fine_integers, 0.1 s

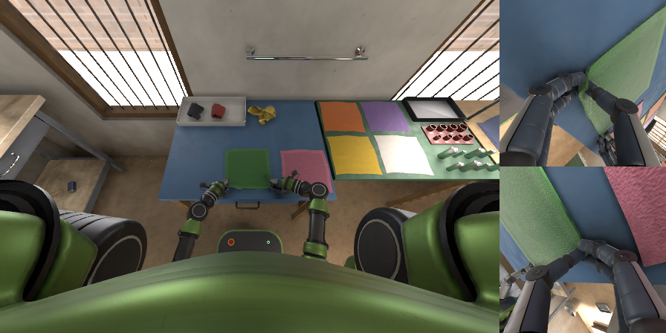R 388 -115 778, 26 49 -83, -39 -73 -56, 0, tips 0 -5 143, 12 3 144, -12 7 146. L 386 116 778, 50 -26 -83, 73 -39 56, 0, tips 0 7 146, 12 -4 146, -12 -6 147. Base. Head 0 63. Camera 94 0 1575, 45 0 -89, 0 -100 0
38750,-11542,77771,-24851,6203,-1871,0,0,-503,14293,1151,252,14444,-1152,708,14560,38624,11604,77807,22289,13429,4115,0,0,674,14588,1152,-433,14612,-1151,-649,14698,0,0,0,7,11007

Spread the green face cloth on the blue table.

38874,-11340,77947,-24852,6204,-1870,0,0,-503,14193,1151,452,14444,-1152,508,14460,38849,11507,77982,22293,13427,4118,8,0,-26,14188,1152,-133,14412,-1151,-149,14398,5,0,3,25,11003
